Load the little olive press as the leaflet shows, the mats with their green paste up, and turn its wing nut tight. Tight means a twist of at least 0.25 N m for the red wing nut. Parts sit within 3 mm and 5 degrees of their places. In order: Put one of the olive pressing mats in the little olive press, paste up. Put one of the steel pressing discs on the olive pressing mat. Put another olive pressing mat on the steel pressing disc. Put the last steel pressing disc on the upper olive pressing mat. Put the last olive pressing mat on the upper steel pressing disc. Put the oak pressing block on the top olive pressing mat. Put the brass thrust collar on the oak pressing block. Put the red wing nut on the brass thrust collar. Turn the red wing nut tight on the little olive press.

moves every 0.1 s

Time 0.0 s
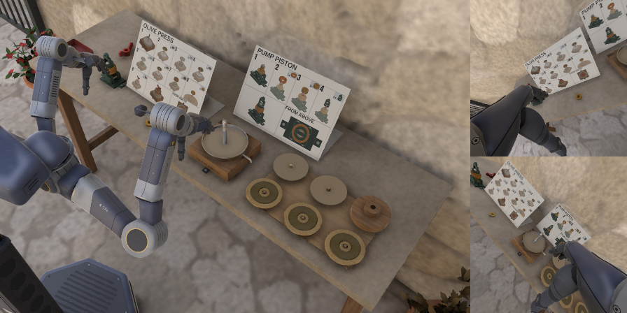C550 R469741464500600500540500592096t515488623i521606624m504606625r487607622l472604602e444746390 L383751543500600500460500409096t515512623i521394624m504394625r487393622l472396602e358752467

R498499499 L498499499
B500498500
B502495498
B503489497
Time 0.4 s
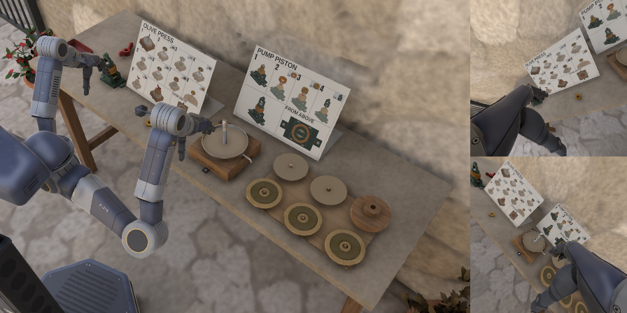C550 R470741464500600500541500591096t515488623i521606624m504606625r487607622l472604602e445746390 L384750543500600500459500409096t515512623i521394624m504394625r487393622l472396602e359752466

B505483495
B506477494
B507472492
L500500499 B508468491
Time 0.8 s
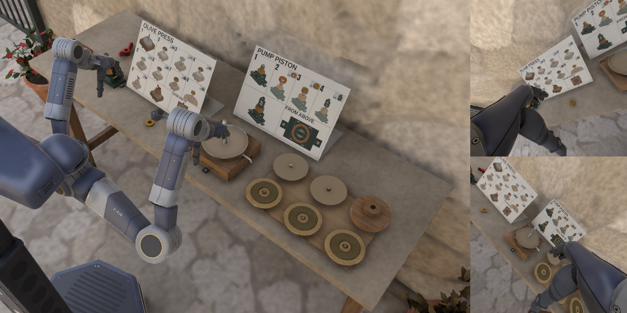C550 R482741459500600500542500591096t515488623i521606624m504606625r487607622l472604602e454746386 L398751540500600500457500410096t515512623i521394624m504394625r487393622l472396602e369752464

B510463489
B511459488
B512454487
B513451486
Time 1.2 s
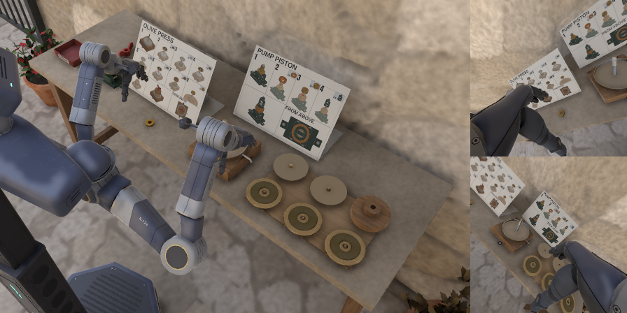C550 R499741451500600500545500589096t515488623i521606624m504606625r487607622l472604602e470746379 L417751535500600500454500411096t515512623i521394624m504394625r487393622l472396602e388752460

B514448485
B515445485
B515442484
B515440483
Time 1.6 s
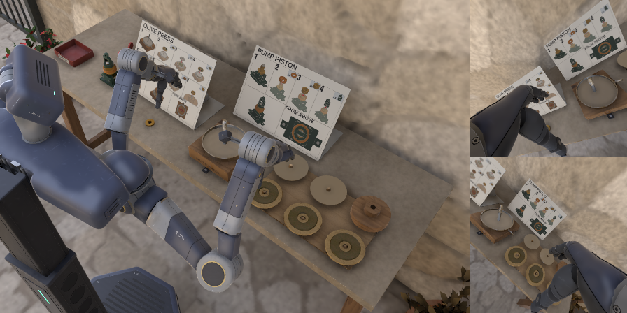C550 R527741437500600500550500587096t515488623i521606624m504606625r487607622l472604602e492746368 L450751525500600500450500414096t515512623i521394624m504394625r487393622l472396602e414752453

B515440483
B516439483
R498499500 B516439482
B516439482
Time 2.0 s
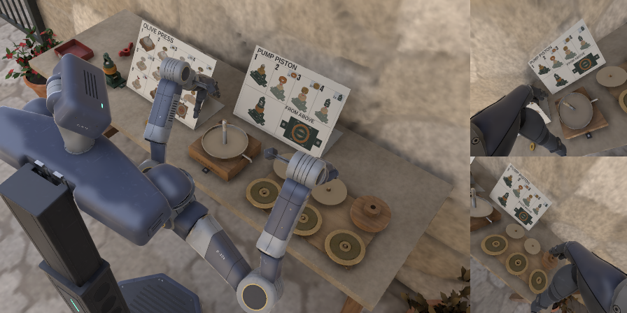C550 R551741424500600500554500584096t515488623i521606624m504606625r487607622l472604602e515746354 L478751515500600500446500416096t515512623i521394624m504394625r487393622l472396602e442752443

B516439483
B516440484
B515443484
B514446484
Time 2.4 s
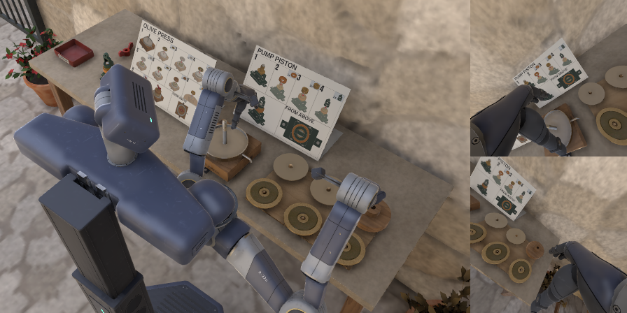C550 R577741408499600500558500581096t515488623i521606624m504606625r487607622l472604602e537746340 L509751503500600500442500419096t515512623i521394624m504394625r487393622l472396602e469752433

B514448485
B513451486
B512455487
B510459488
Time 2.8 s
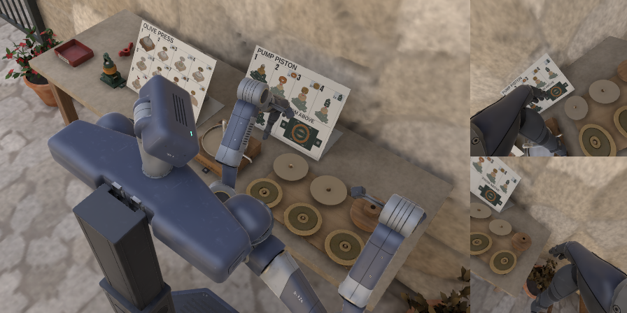C550 R600741392500600500562500579096t515488623i521606624m504606625r487607622l472604602e555746328 L536751490500600500438500422096t515512623i521394624m504394625r487393622l472396602e491752423

B509463490
B509468491
B508473492
B506478494
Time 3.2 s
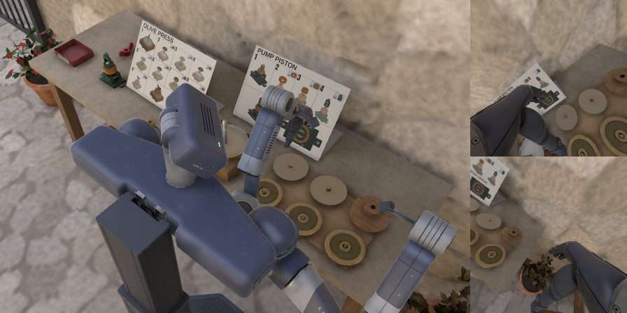C550 R612741382500600500564500577096t515488623i521606624m504606625r487607622l472604602e567746319 L551751482500600500436500423096t515512623i521394624m504394625r487393622l472396602e505752416

B504484496
B503490497
B501495498
hold
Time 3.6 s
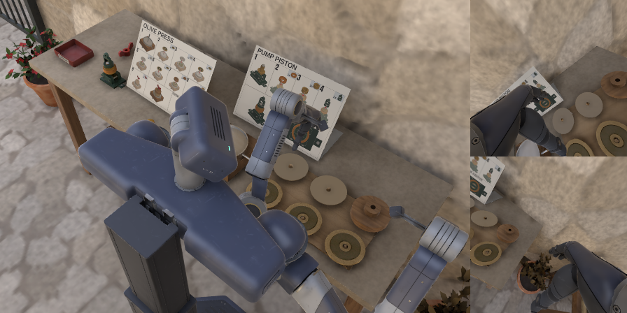C550 R616741379500600500565500576096t515488623i521606624m504606625r487607622l472604602e571746315 L555751480500600500435500424096t515512623i521394624m504394625r487393622l472396602e510752413

hold
hold
hold
hold
